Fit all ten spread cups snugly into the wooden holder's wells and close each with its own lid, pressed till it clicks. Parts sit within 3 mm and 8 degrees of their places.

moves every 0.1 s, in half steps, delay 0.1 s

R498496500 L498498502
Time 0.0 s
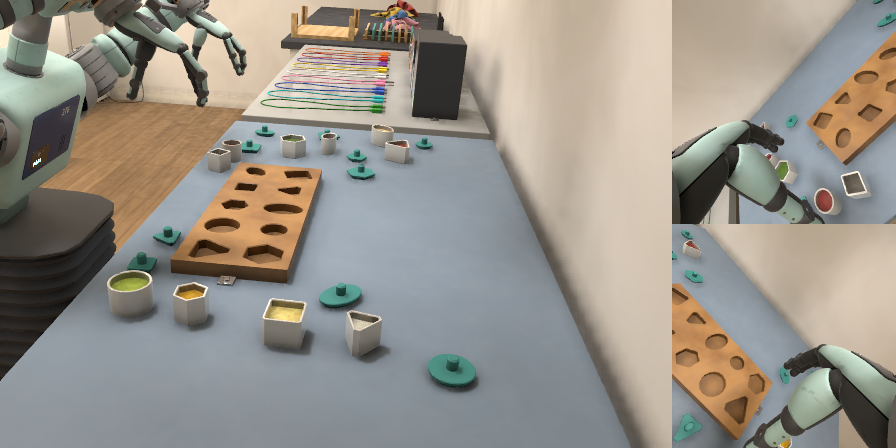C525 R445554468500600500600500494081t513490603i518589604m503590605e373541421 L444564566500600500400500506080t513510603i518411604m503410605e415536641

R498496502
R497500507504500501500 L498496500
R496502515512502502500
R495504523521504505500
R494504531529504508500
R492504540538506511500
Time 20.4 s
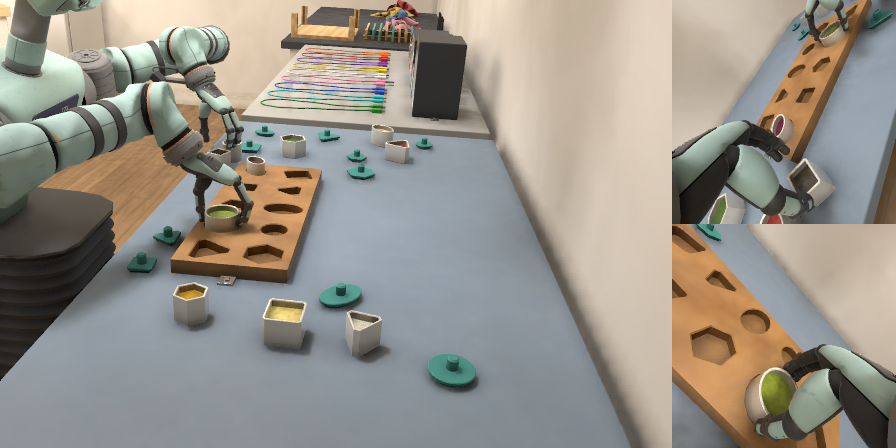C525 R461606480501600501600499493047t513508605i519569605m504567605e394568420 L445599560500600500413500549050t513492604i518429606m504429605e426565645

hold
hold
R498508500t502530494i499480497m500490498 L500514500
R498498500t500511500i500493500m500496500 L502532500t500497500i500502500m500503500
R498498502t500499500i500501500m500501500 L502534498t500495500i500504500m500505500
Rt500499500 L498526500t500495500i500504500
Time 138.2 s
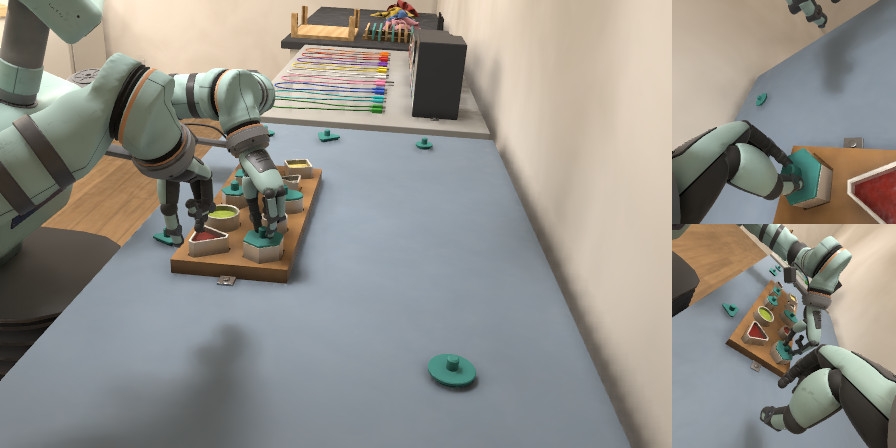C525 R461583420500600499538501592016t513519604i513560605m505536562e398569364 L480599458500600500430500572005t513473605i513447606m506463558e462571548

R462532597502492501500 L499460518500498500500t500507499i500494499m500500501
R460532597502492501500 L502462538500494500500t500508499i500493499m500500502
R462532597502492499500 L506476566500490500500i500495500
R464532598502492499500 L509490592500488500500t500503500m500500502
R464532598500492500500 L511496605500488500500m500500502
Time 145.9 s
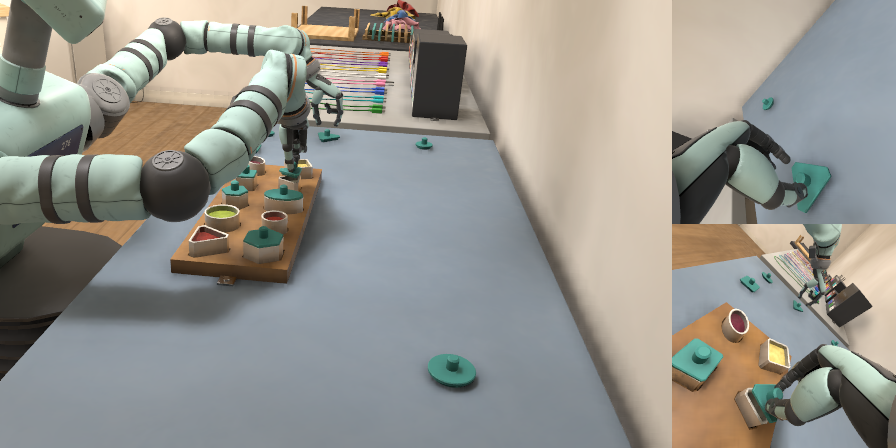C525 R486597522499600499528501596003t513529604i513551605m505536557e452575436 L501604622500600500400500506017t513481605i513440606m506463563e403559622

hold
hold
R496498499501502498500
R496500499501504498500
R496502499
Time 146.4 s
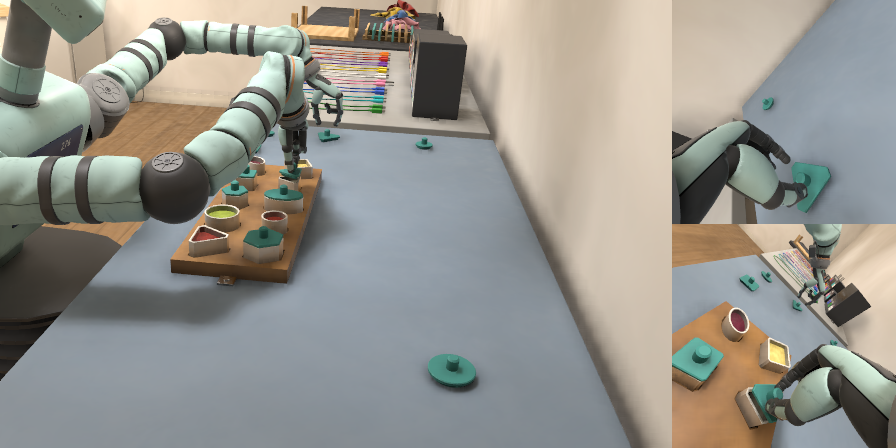C525 R486597522501600500530500595003t513529604i513551605m506536557e452576436 L500604622500600500400500506017t513481605i513440606m506463563e404559622

R496504499
R497506497
R497506497
R497506497
R498506499
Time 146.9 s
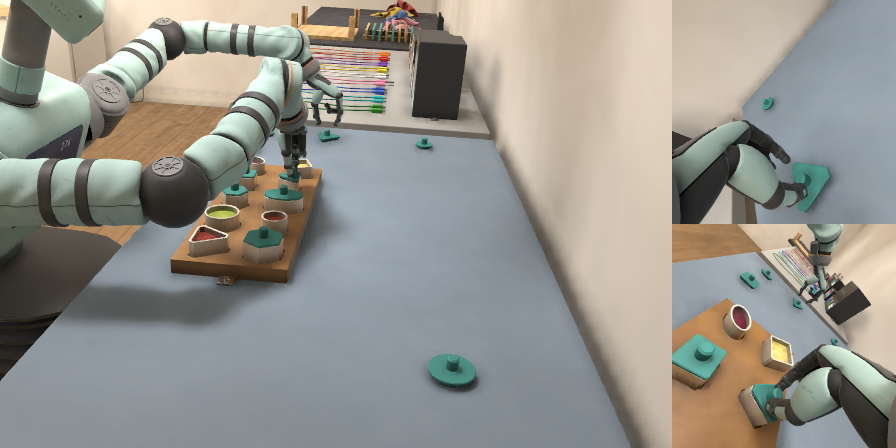C525 R486599522501600500530500595003t512529604i513551605m506536557e452577435 L500604622500600500400500506017t513481605i513440606m506463563e404559622

R498508499
R499510498
R499514498
R499518498
R499522498499500502500
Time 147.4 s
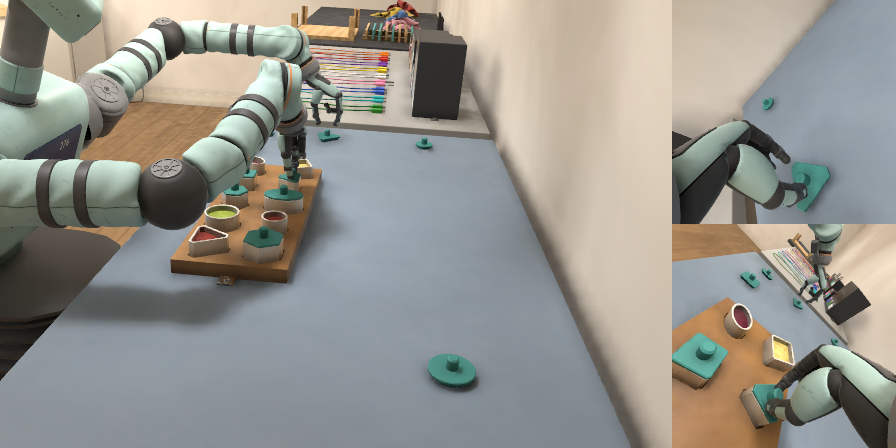C525 R486600522501600500530500595003t512528604i513551605m506536557e452578435 L500603622500600500400500507017t513481605i513440606m506463563e404559622

R499524498
R501498498
R500498500498500499500
hold
hold
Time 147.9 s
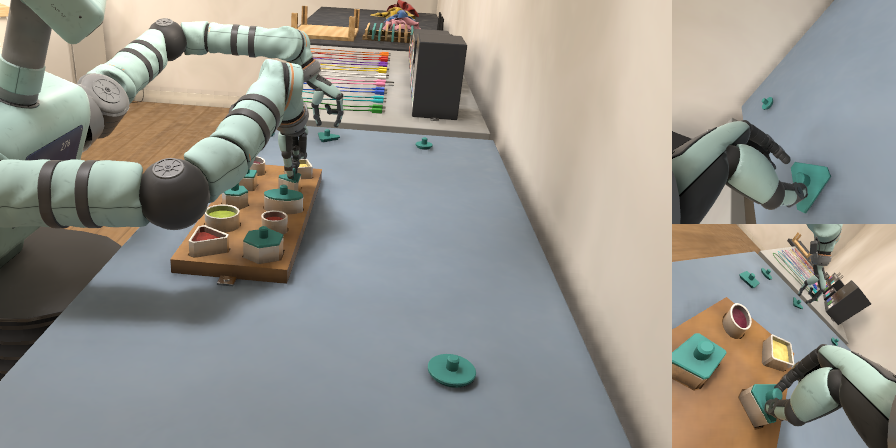C525 R486600522500600500531500595003t513528605i514550605m505536556e452577435 L501604622500600500400500507017t513481605i513440606m506463563e404560622

hold
hold
Rt500503499i500498499 L499512502
R497498497t501500500i501500500 L501524504t500497500i500504500
Rt500499500i500501500 L501524502t500494500i500506500
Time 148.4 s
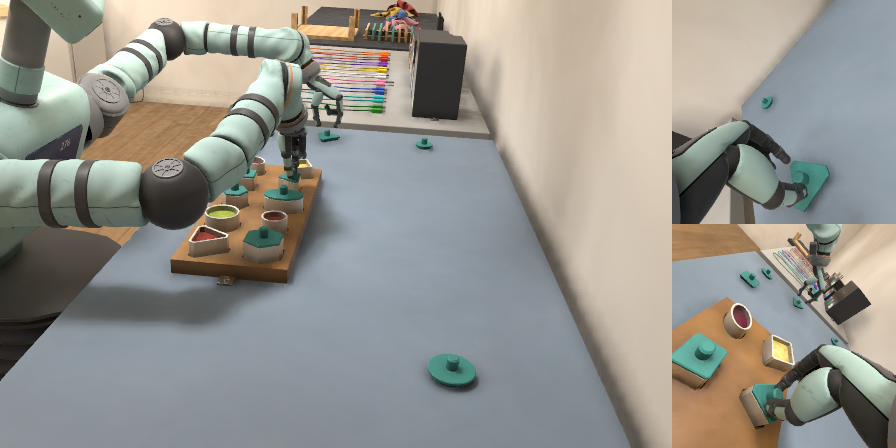C525 R486600522501600500531500595003t512528604i513551605m505536556e452577435 L501606622500600500400500507017t513481605i513440606m506463563e404559622

Rt500498500i500501500 L498518499i500506500
Rt500497500i499502500 L497510497t500495500i500506500
Rt500497500i500503500 Lt500496500i500506500
Rt500493500i499509500m500500502 Lt500495500i501506500
Ri499510500m500500504 Lt500495500i501507500
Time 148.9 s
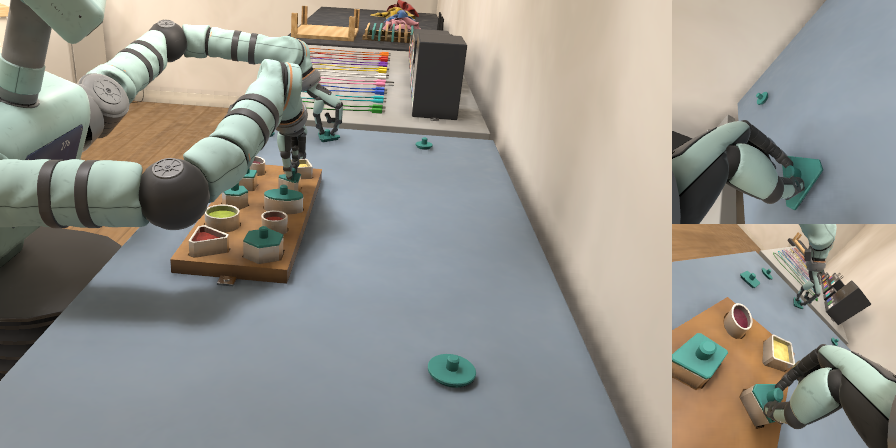C525 R486600522501600500530500595008t512525605i513553605m505536556e452577435 L501610623500600500400500507005t513474605i513449606m506463563e404560623

Ri499510500m500500504 Lt500498499i500504499
R498496499m500500504 Lt501495498i501506497m500500498
Ri500499500 Lm500500497
Ri500497500 Lt500492498i501507498
Lm500500497
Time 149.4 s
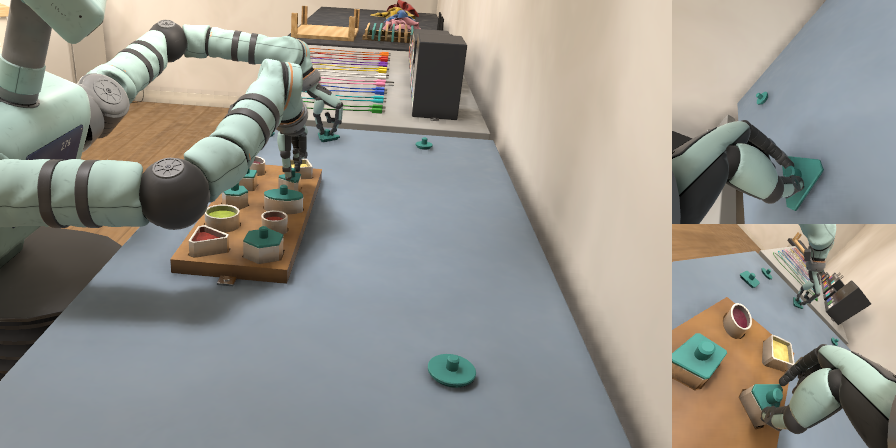C525 R486600522501600500531500595017t512519604i513562605m506536562e452577435 L501610623500600500400500507003t513473604i513451605m506463560e404560623

Ri500498500
R497494497 L498488499
R499484498 L498474499t501493499m500500498
R497474495 L497454495
R496464493 L496434491
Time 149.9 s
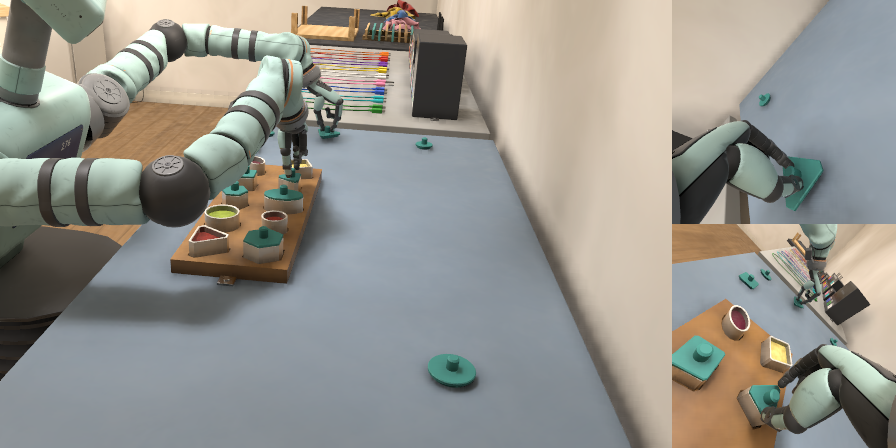C525 R486598522500600500531500595016t512519604i513560605m506536562e452576435 L501606623500600500400500506003t512473605i513451606m506463557e404560622

R493456473 L491426473
R489456445499502502500 L483426445500502500500
R484456418 L476440418500504500500
R480456403500504500500 L474462403500504500500
R480458396 L472480396500504500500
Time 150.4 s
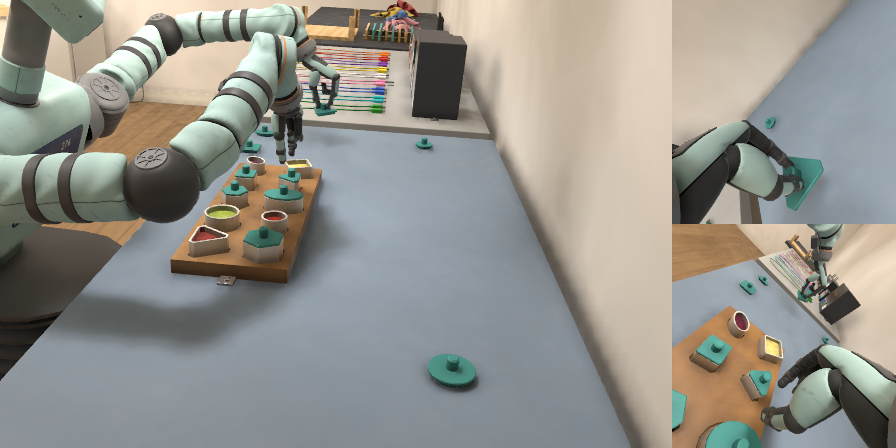C525 R484587508500600500532500595016t512519604i513560605m506536562e451571426 L497590609500600500400500508003t513473605i513451606m506463557e402557622

R482464397499502502500 L470492394
R482472397499502502500 L470498394498504501500
R480484394499504502500 L472498394498506501500
R480492394 L472498396
R480496394499502502500 L470496394500504500500
